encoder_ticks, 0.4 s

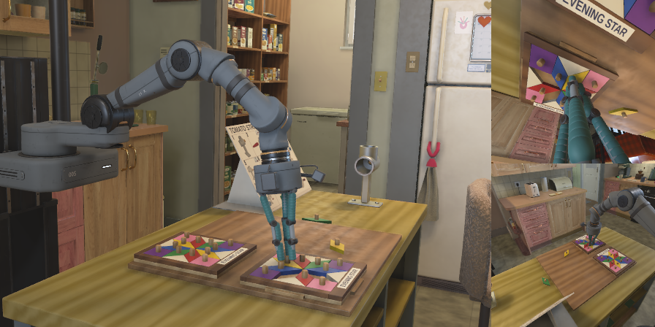R joints -20 22 54 75 -19 46 105, 724 15 870, 20 -8 -98, -89 40 -22, 14. Torso joints 759. Base. Camera 1115 -1033 1256, -42 89 -17, 90 43 3
1817,2301,2662,2899,1835,2572,3240,14,759,0,0,2048

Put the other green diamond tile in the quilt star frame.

1817,2299,2656,2898,1833,2579,3239,27,759,0,0,2048
